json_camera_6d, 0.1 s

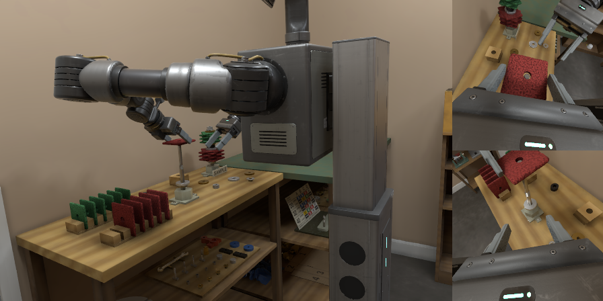R -46 -19 1328, -62 74 -25, -50 -13 85, 74. L -172 -39 1258, 46 45 76, 84 5 -54, 86. Base. Camera 418, -6 -98 -19
{"right": {"position": [-0.046, -0.019, 1.328], "rotation": [-0.601, -0.657, -0.456, -0.504, -0.131, 0.854], "gripper": 0.074}, "left": {"position": [-0.172, -0.039, 1.258], "rotation": [0.285, -0.891, 0.354, 0.839, 0.053, -0.542], "gripper": 0.086}, "base": [0.000, 0.000, 0.000]}

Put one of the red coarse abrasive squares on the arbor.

{"right": {"position": [-0.046, -0.019, 1.328], "rotation": [-0.600, -0.657, -0.456, -0.504, -0.132, 0.854], "gripper": 0.074}, "left": {"position": [-0.171, -0.030, 1.260], "rotation": [0.285, -0.891, 0.354, 0.839, 0.053, -0.542], "gripper": 0.085}, "base": [0.000, 0.000, 0.000]}
